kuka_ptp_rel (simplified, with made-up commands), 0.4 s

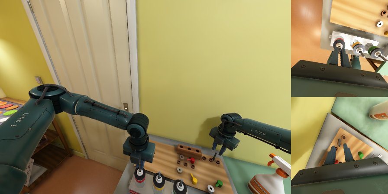R joints 87 29 -106 60 -83 74 -105, 588 -240 92, -1 0 -100, -72 -70 1, 25. L joints 102 40 -108 126 91 -76 85, 344 126 168, 1 0 -100, 0 -100 0, 9. Torso joints 330. Base. Camera 117 28 588, 86 28 -42, 31 -95 0

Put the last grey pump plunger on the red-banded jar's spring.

L: PTP_REL {A1 -0.81, A2 -0.18, A3 -0.53, A4 0.07, A5 -1.17, A6 0.53, A7 0.44}
L: GRIP(6.6)
